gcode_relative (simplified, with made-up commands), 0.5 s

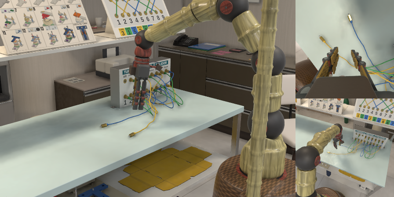R 594 72 926, 7 11 -99, 86 -51 1, 44. Base. Camera -499 1280 1467, 62 -73 -30, -76 -65 0

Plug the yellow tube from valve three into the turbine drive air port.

G91 G1 X-47.0 Y62.5 Z-31.2 A-0.9 B0.5 C21.2 S44.3
